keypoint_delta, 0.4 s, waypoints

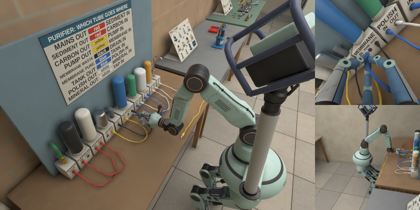R -102 887 855, -83 19 53, 27 96 8, 3, tips 0 -10 147, 7 7 146, -7 5 146. Base. Camera 1766, 0 68 73, 100 0 0

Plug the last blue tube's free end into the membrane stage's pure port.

R475531515499494502496486501t500507497i497496498m503498498
